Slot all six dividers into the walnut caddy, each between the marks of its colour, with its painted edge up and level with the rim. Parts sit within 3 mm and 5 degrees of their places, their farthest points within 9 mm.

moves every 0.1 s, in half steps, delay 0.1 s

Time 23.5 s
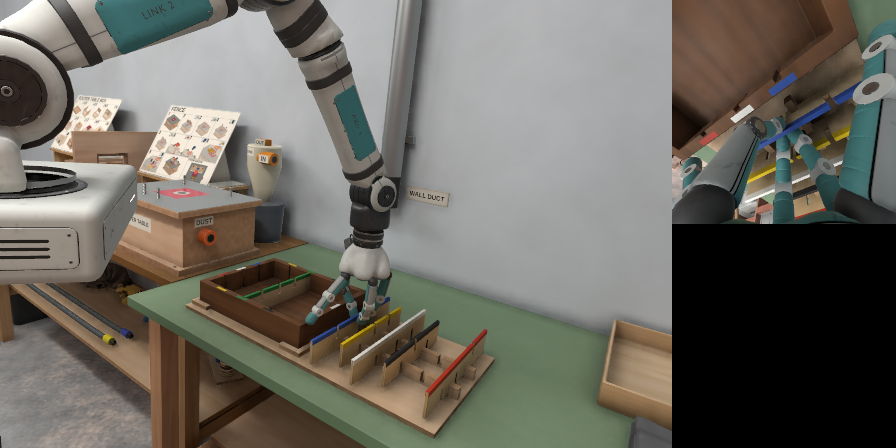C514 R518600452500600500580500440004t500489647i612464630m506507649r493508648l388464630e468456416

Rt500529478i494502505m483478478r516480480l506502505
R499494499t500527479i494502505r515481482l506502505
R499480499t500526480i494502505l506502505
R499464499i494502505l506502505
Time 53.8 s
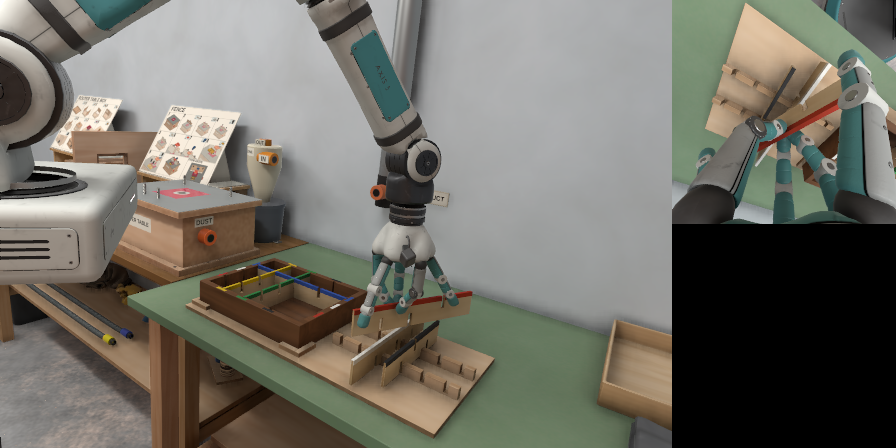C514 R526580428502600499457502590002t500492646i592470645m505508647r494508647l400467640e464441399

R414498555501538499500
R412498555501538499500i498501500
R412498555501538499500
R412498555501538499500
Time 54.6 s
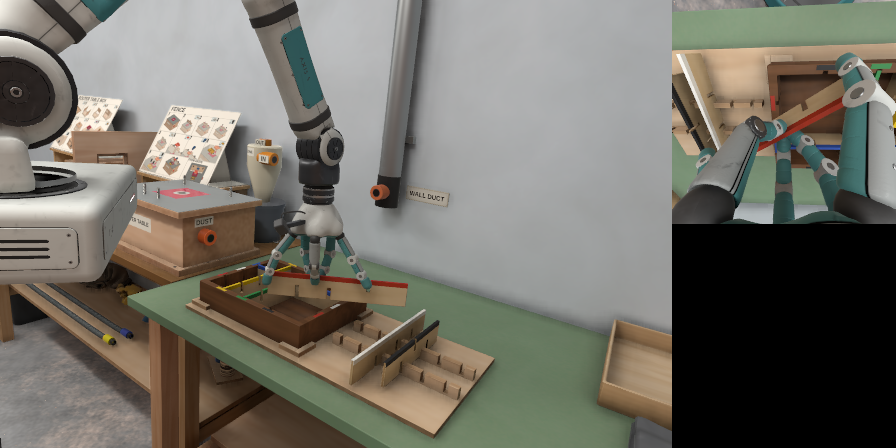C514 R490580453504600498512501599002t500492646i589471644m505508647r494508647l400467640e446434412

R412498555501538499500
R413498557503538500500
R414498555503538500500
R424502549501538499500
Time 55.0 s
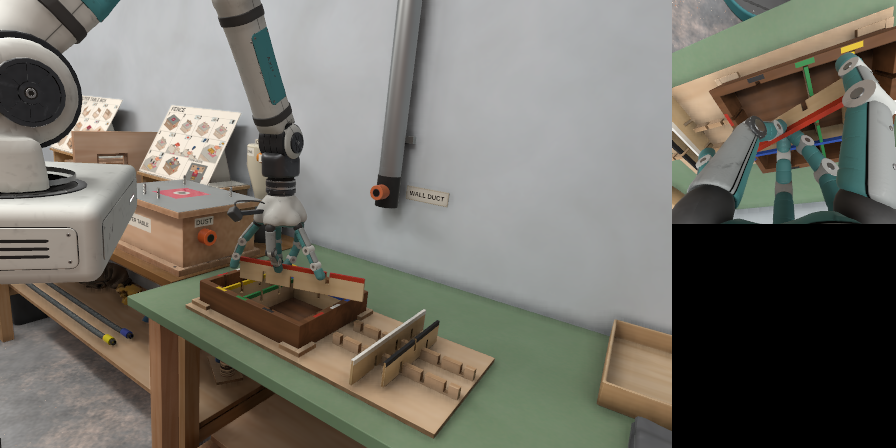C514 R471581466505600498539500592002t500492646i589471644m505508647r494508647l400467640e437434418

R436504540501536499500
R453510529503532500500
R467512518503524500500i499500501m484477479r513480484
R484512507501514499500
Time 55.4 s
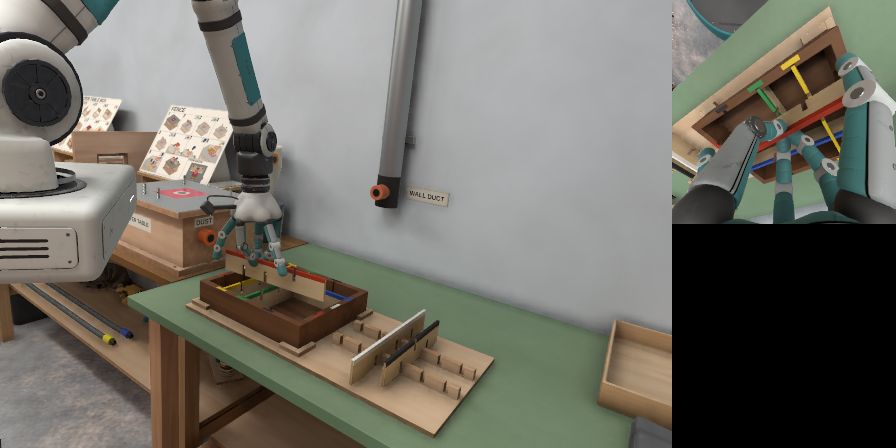C514 R460583473505600498559499581002t500492646i589471644m505508647r494508647l400467640e432435423

R496510501
R501506499501500501500
hold
hold
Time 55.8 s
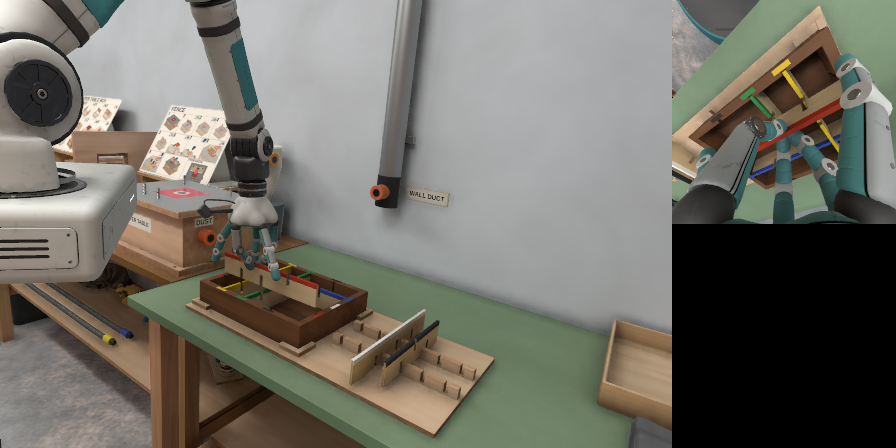C514 R460585473505600498560498580002t500492646i589471645m505508647r494508647l400467640e433436424

R497498497
hold
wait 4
R499502496500500497500
R497506497499500496500
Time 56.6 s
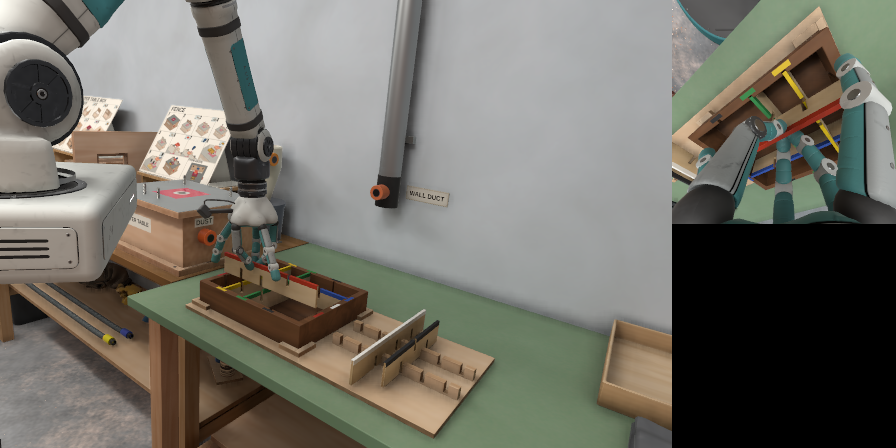C514 R460585473506600498560498580002t500492646i589471645m505508647r494508647l400467640e432436425

R497510497499500496500
R499510499
R497508500m483477478r512480485
R497504500
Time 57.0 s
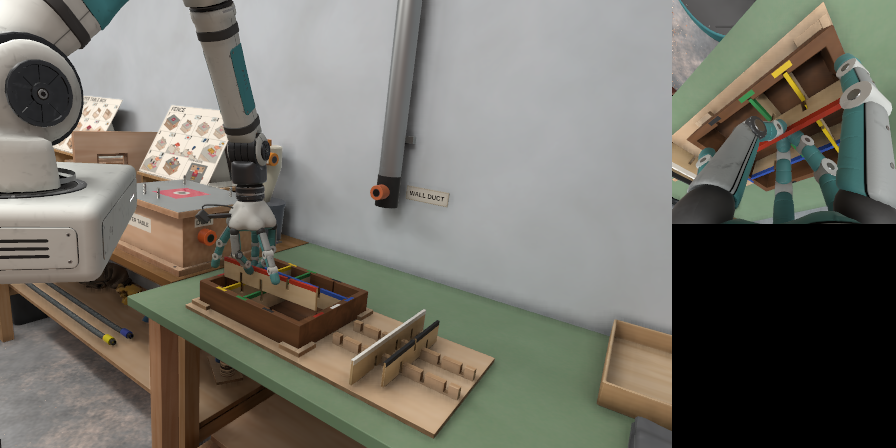C514 R460587473508600497560498580002t500492646i589471645m505508647r494508647l400467640e432438426

R499502499503498503500
R501504499504498504500
R501508496
R501512496501500501500
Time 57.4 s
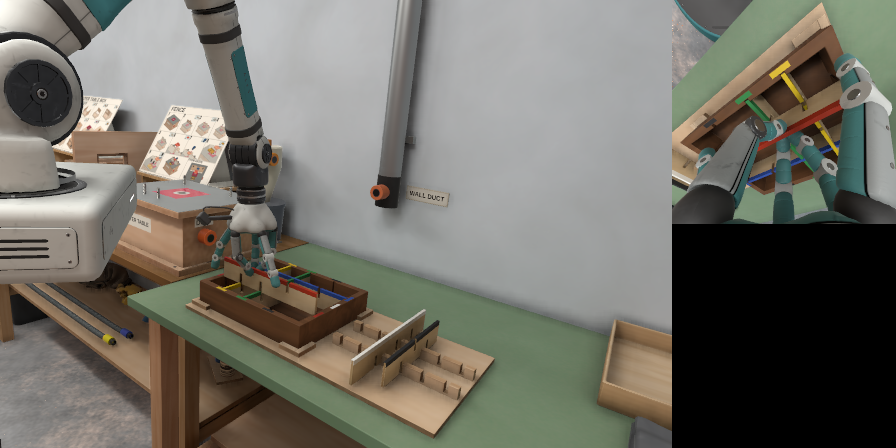C514 R460588474506600499560497580002t500492646i589471645m505508647r493508647l400467640e434438427

R499516496
R499518496
R499518499
R500514497
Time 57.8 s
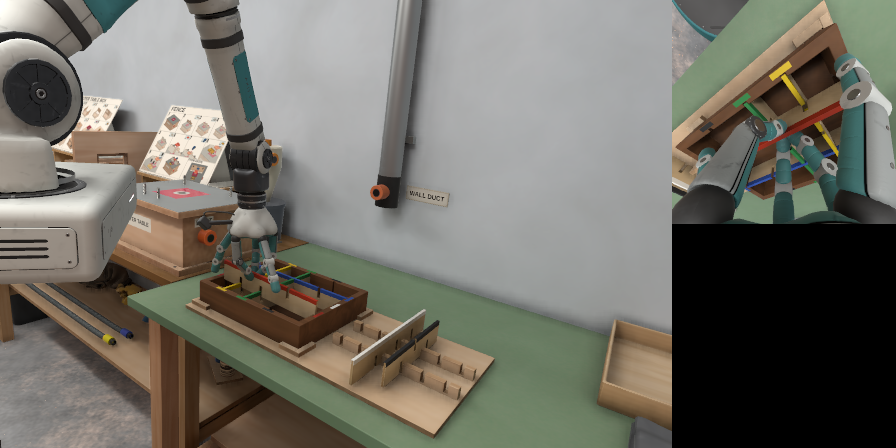C514 R460591473505600500560497580002t500492646i589471645m505508646r493507647l400467640e435440428

R499510496
hold
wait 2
Rt500514491m491487490r507490493
Rt500499500m500499500r500499500
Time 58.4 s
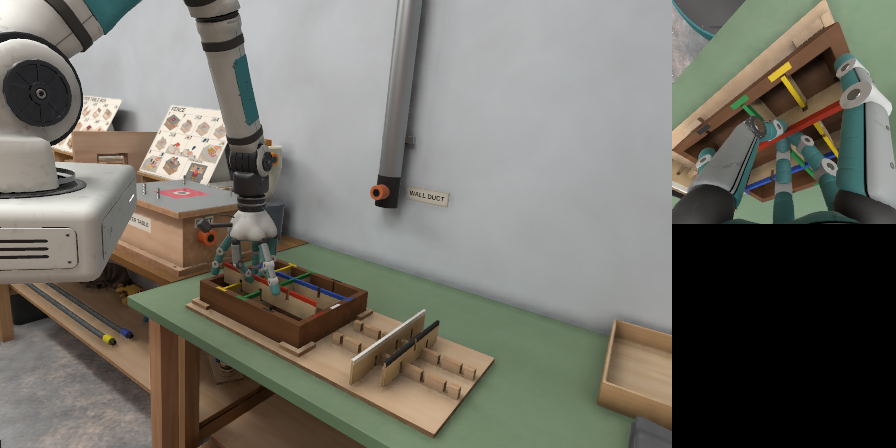C514 R460592473505600500560497580002t500492646i589471645m505508647r493508647l400467640e435440428

Rm500501500r500501500
Rm500501500r499501500
Rt500500499
Rm500500499r500500499
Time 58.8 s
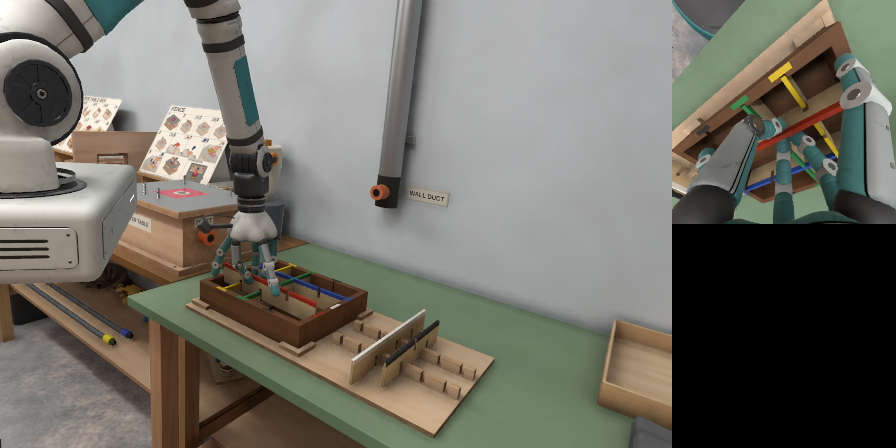C514 R460593473505600499560497580007t500490646i589471645m506510647r492510648l400467640e435441429

Rt500495500i502500499m503503499r498503500l499500499
Rt500493500i512496493m504505499r497504499l493498495
Rt500493501i513496492m505506499
Rt500497501i513496492m502503500r499503500l492497493
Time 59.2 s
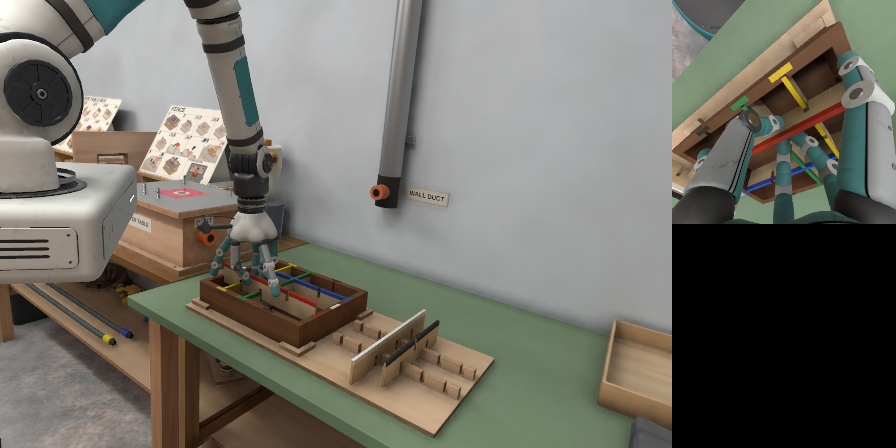C514 R460593473505600499560497580016t500484646i597468641m509513646r490512646l396466637e435441429

Ri511496492l493498494
Ri509497494l493498494
Ri507498495
Ri506498495m500499500
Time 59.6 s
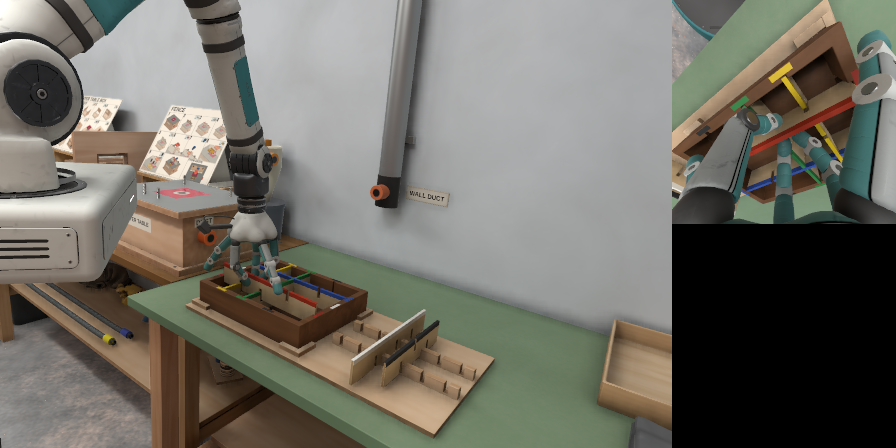C514 R460593473505600499560497580019t500483647i609465633m510514646r490514647l388464630e435441429

R499496499
R499494499i503499497
R499486499
R499474496
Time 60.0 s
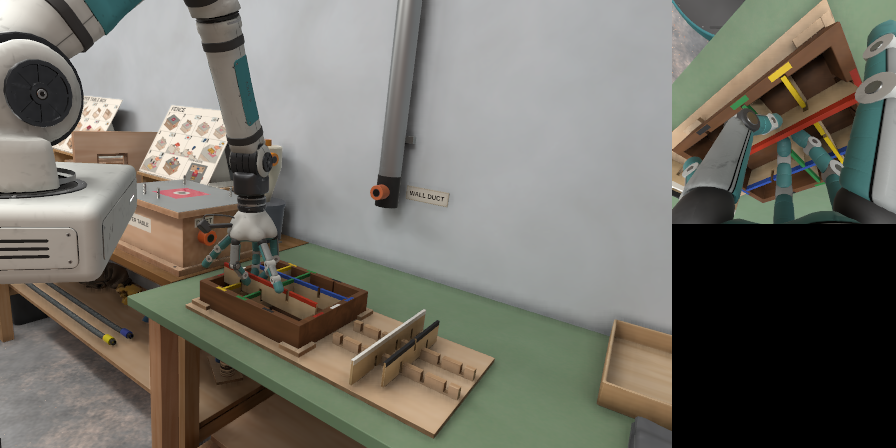C514 R460591473505600499560497580018t500483647i612463629m510514646r490514647l387464629e435440428

R496470493500500503500
R490476490501502507500
R487486490501502510500
R489496491
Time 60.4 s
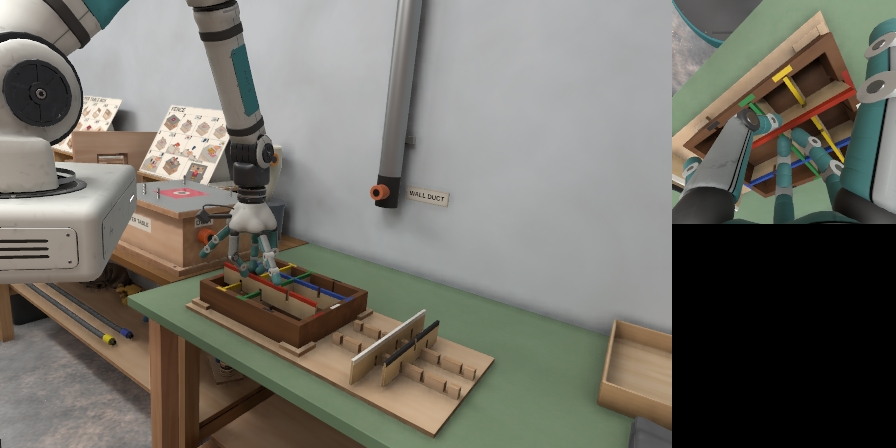C514 R458587472501600500561499580018t500483647i613463629m510514646r490514647l387464629e434437425

R493510493
R494524494
R497532497
R499536496
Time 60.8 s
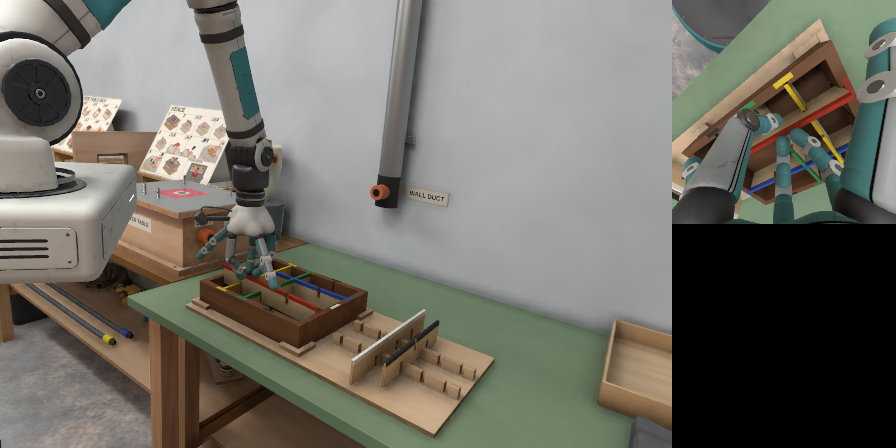C514 R458589472501600501561499580015t500483647i613463629m510510644r489511645l387464629e435438426

R494544491m500504503
R493552487m500507505r501506504
R494548489m501508506r500507505
Rm502507505
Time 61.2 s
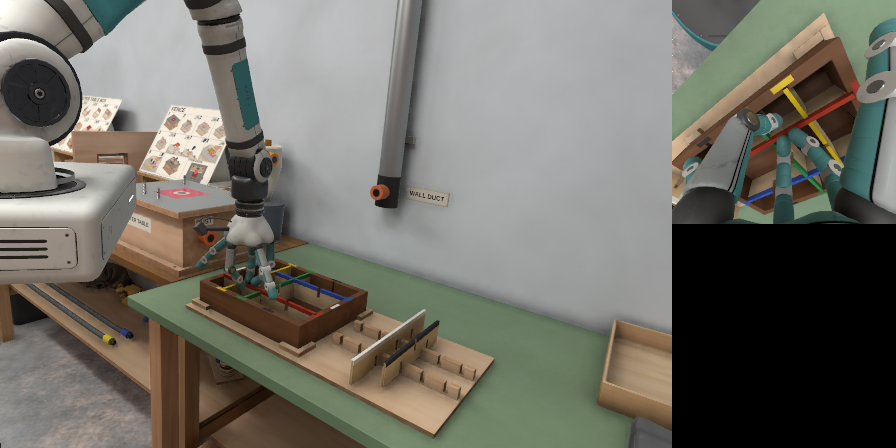C514 R458595472501600501561499580013t500483647i613463629m508510645r491511645l387464629e436442429

R497516491r498507504
Rm503509505r498507504
Rr498508504
R497506494m504510505r497508504
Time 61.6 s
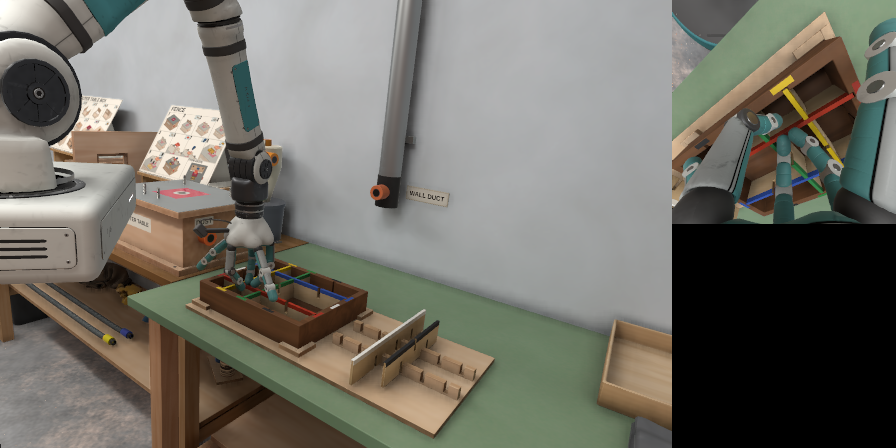C514 R457595472501600501561499580014t500483647i613463629m508511645r492511645l387464629e436442429

R497488494r497509505
R504476493499494501500m504509504
R517472489500486500500m503504502r498502501
R533476482500476500500m499496498r500496498
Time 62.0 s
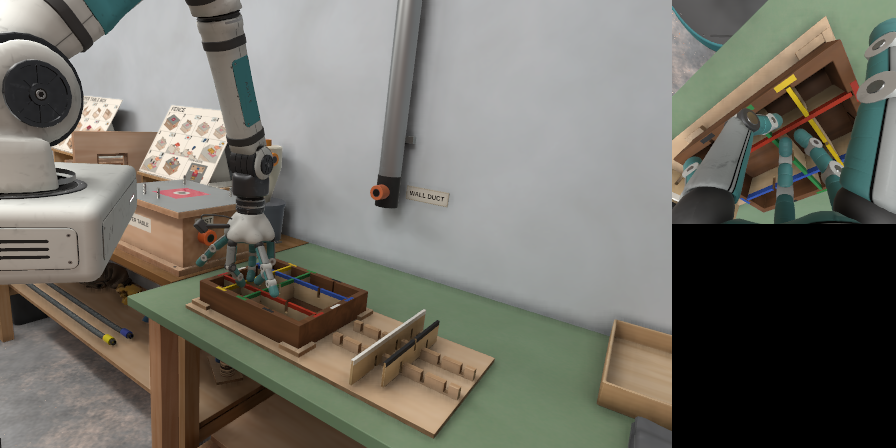C514 R459591471500600500557500582026t500483647i613463629m512520650r489519650l387464629e436439426

R548484475500468500500m498494497r501495497
R561490471500464500500
R571496467500462500500
R578498466500462500500
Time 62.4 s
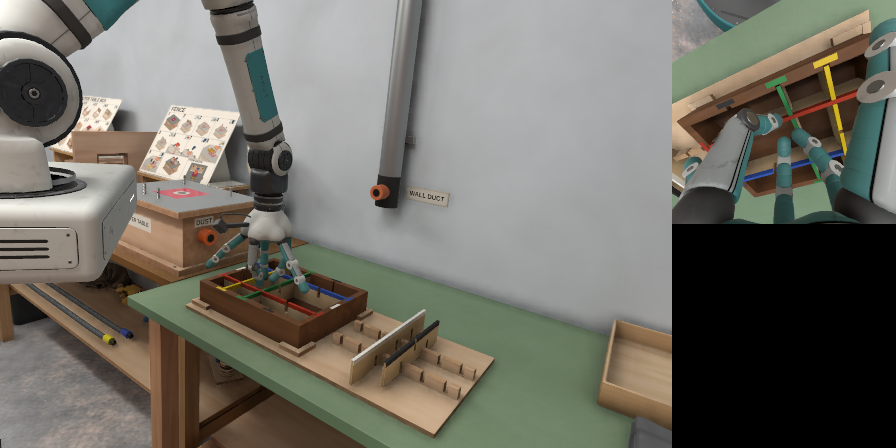C514 R471589465500600500534500594019t500483647i613463629m510515647r490515647l387464629e442438422

R581498463499462499500
R580498461499462499500
R578498463500462497500
R578498463501464499500
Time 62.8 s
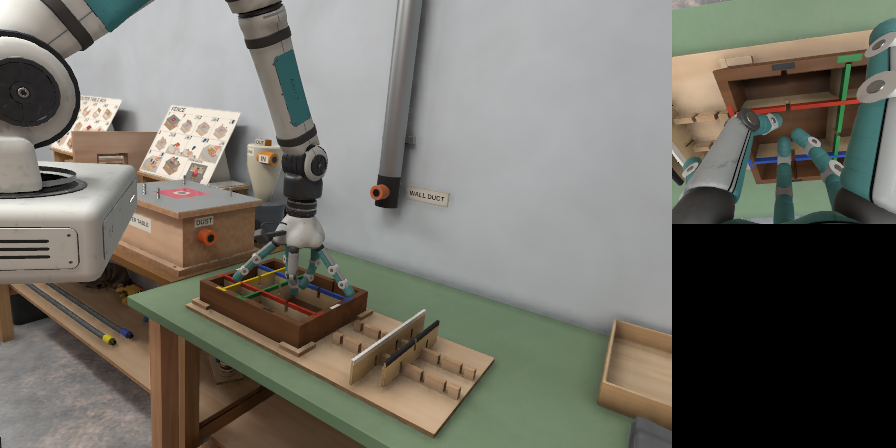C514 R489589457500600500506500600019t500483647i613463629m510514647r490515647l387464629e451440417

R580498464500464500500
R580498464499462499500
R578498463499462499500
R578498463501462499500
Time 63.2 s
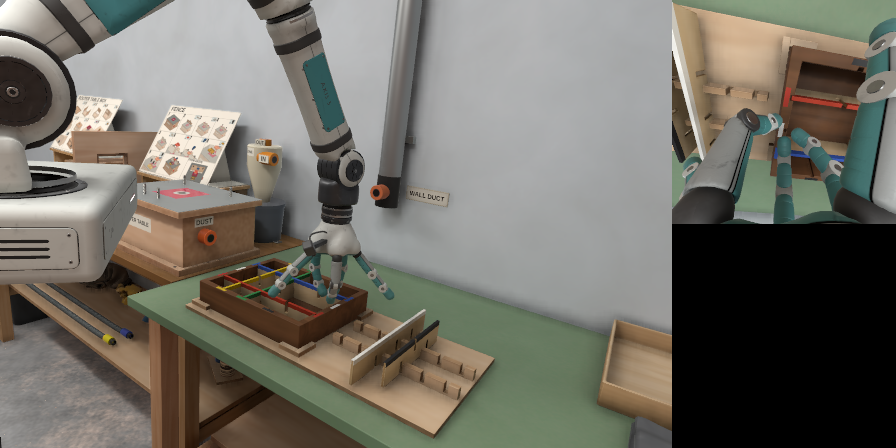C514 R506589450500600500479500598019t500483647i613463629m510514647r490515647l387464629e459444413

R578498463501462499500
R578498463499462499500
R578498463499462499500
R578498463500464500500
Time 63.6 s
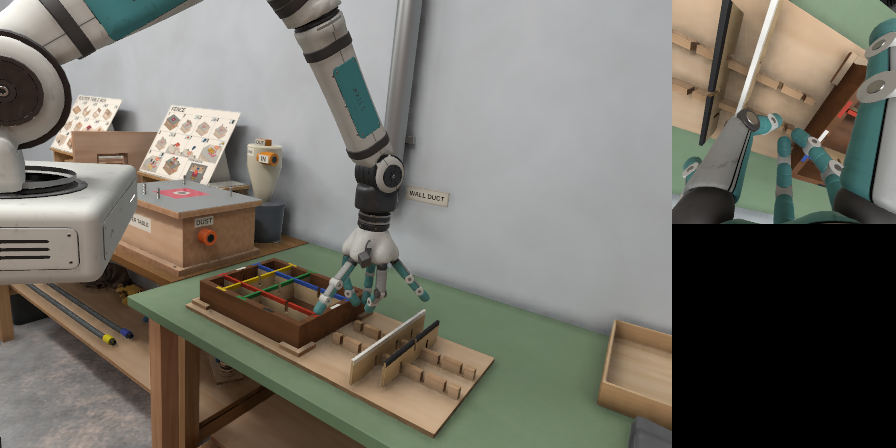C514 R523589442500600500452500588019t500483647i613463629m510514647r490515647l387464629e467448408

R578498463501464499500
R573500466500462497500
R563506470499462499500
R550510477500466500500
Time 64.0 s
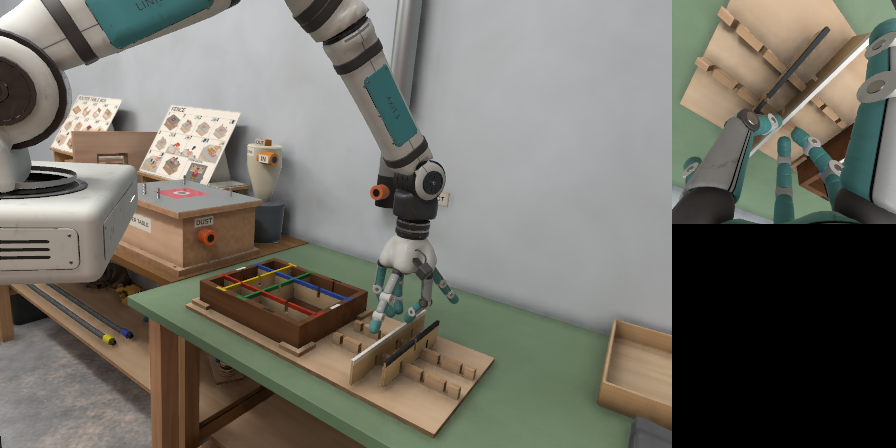C514 R539590435500600500430500571019t500483647i613463629m510514647r490515647l387464629e474455404

R536514482501472499500
R520514489500482497500
R509514494499492499500
R500510497500498500500
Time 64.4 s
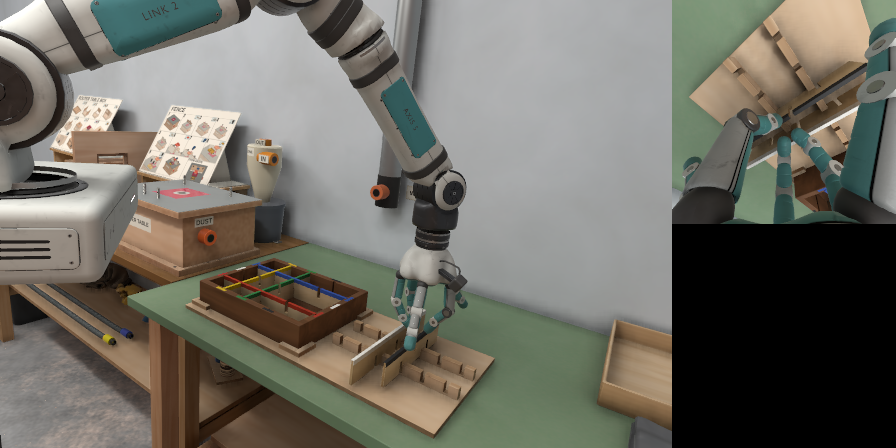C514 R544593433500600500420500560019t500483647i613463629m510514647r490515647l387464629e477459403

hold
hold
hold
R499514499
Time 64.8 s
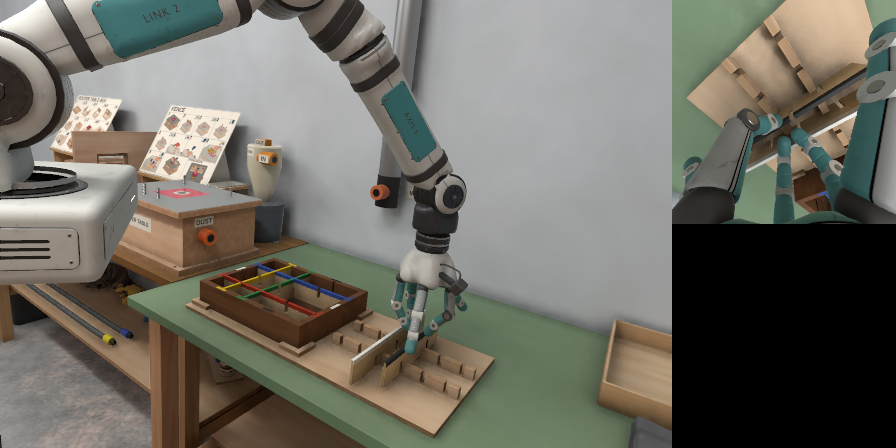C514 R544594433500600500420500560019t500483647i613463629m510514647r490515647l387464629e478459403

R499528499
R499530499
R499520499
hold
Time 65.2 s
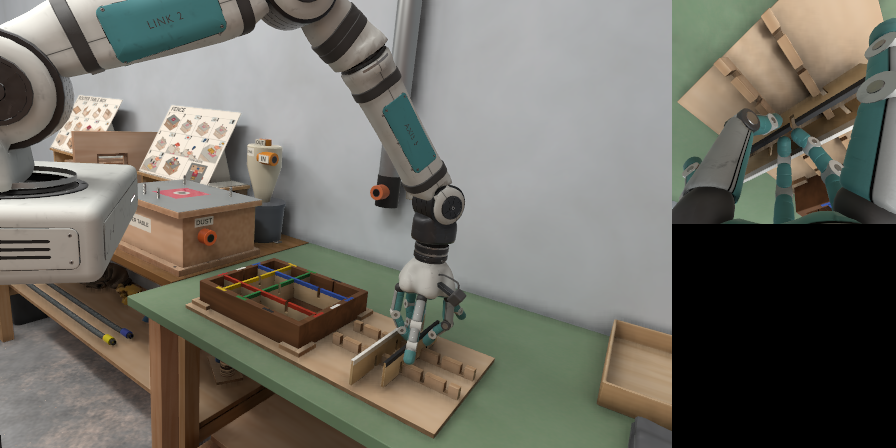C514 R544599433500600500420500560019t500483647i613463629m510514647r490515647l387464629e479463404

hold
hold
Rt500504500m498496500r502496500
Rt500506500m497495500r503495500
Rm497495500r503495500
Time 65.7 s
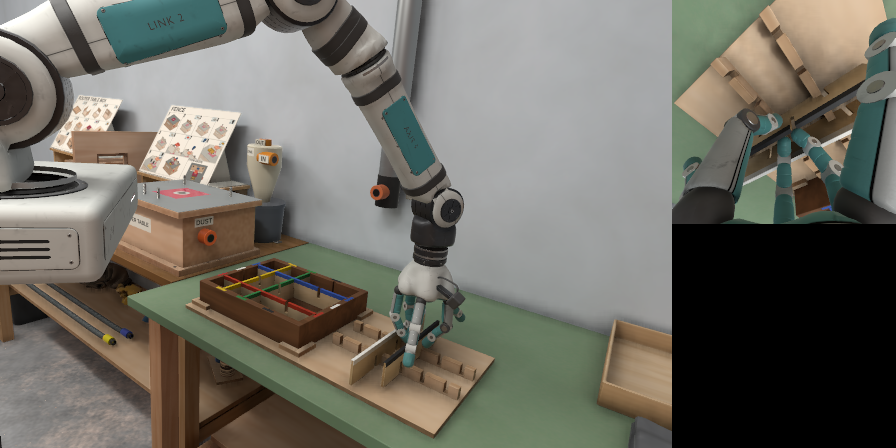C514 R544600433500600500420500561016t500485647i613463629m509513647r490513647l387464629e480463404

Rt500506499m496495499r504495499
Rt500506499m496495499r504495499
Rm496495500r504495499
Rt500505497i499500501m496495497r504495497
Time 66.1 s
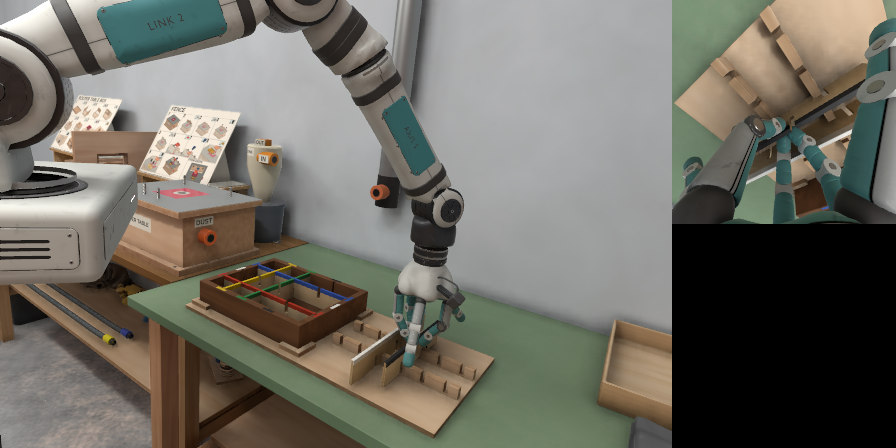C514 R544600433500600500420500561006t500490647i613463629m507509648r493509648l387464629e479463404

R497500497t500516489i497501503m490487489r509488490l503501502
Rt500525480i494502505m485481481r515481482l506502505
Rt500527478i494502505m485480480r516480481l506502505
R500488497t500526479i494502505m485479481l506502505
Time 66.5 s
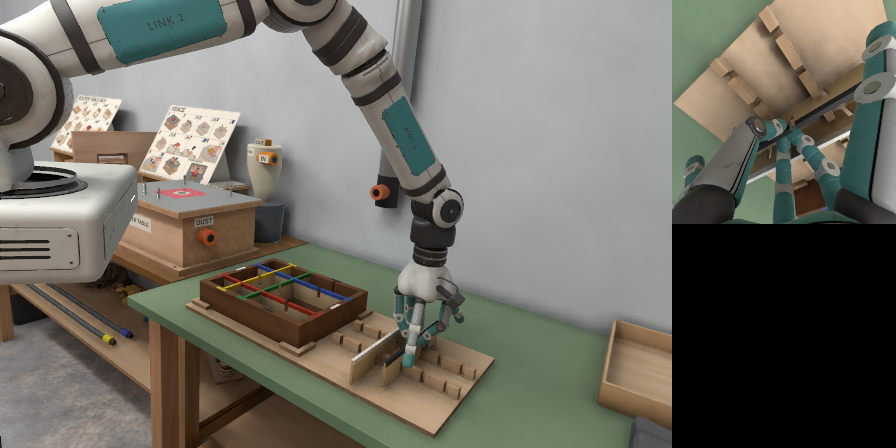C514 R544600433500600500420500561002t500492646i609464632m506508647r494508646l391465633e480463404

R500472497t500525481i494502505l506502505
R499452499i494502505m485479482l506502505
R499430499i494502504l506502504
R499422499500506500500i494502504l506502504
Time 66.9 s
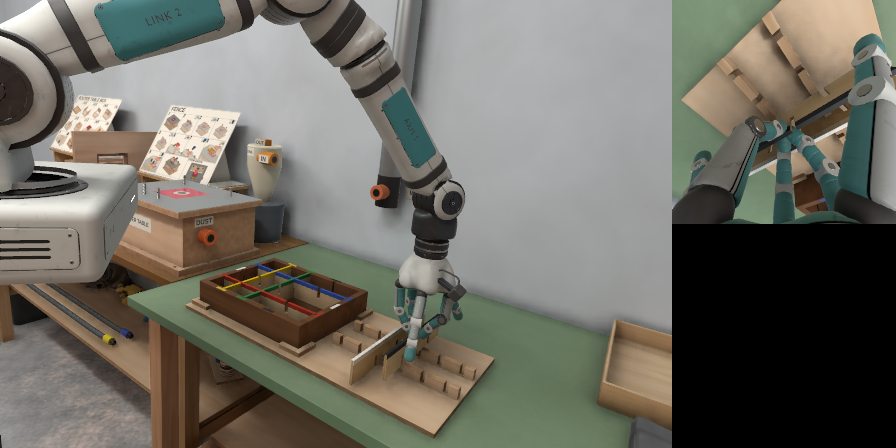C514 R544593433500600500420500561002t500492645i602467638m506508646r494508646l398467638e477457403

R497428497500520500500i494502504
R497450497500536500500i493502504l505502503
R500476497500548500500i494502504
R500494497500564500500
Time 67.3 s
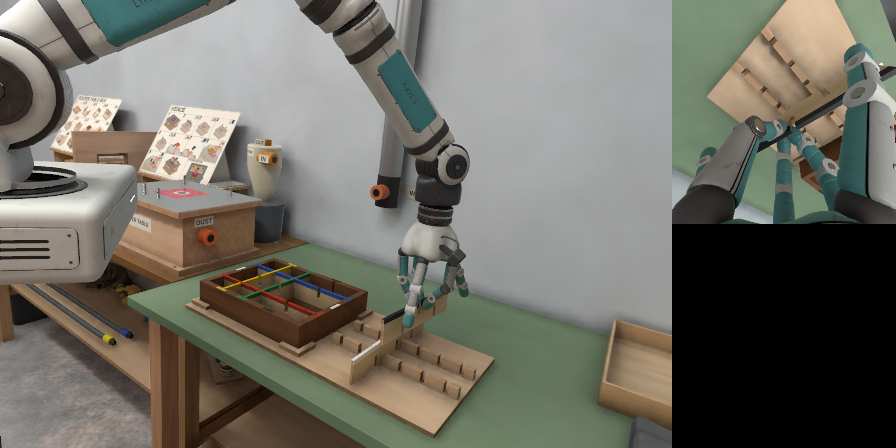C514 R544580433501600500433500574002t500492645i595469642m506508646r494508646l404469642e473451401

R500500497500584500500i497501502l503501502
R499498499501594501500i499501500l503501501
R499498499501598501500
R500498497500598500500
